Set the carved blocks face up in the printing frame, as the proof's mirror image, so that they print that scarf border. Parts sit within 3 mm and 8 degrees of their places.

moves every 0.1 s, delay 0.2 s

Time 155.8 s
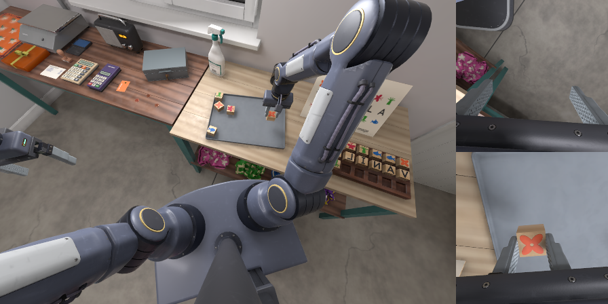C564 R555659368500600500402500517036e559540317 L381607293500600500403500477110e426529231 E486566

R552500459499504499500
R551499460500504500500
R552499459500505500500
R553499459500505500500
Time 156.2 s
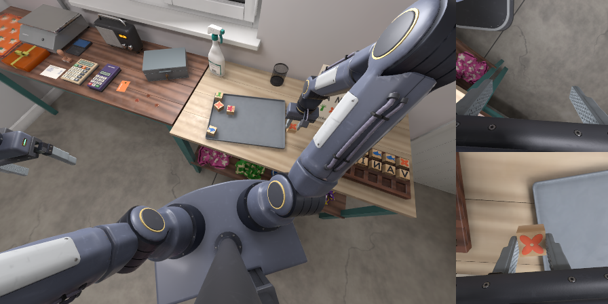C564 R578659349500600500403500524036e570536303 L381607293500600500403500477110e426529232 E486566

R553500459500504500500
R552499460500504499500
R552499460499504499500
R552500460499504500500
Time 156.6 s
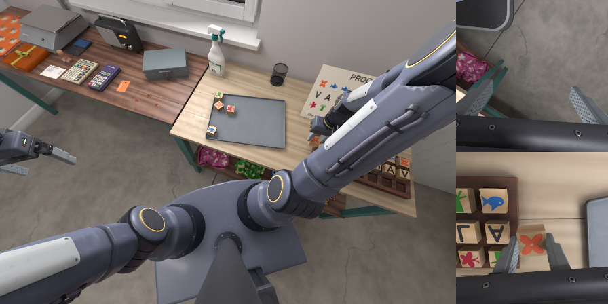C564 R597659334499600500404499530036e575535297 L381606293500600500403500477110e426529232 E486566

R551501460500504500500
R544502466500504499500
R535504473500503499500
R524507481500502500500
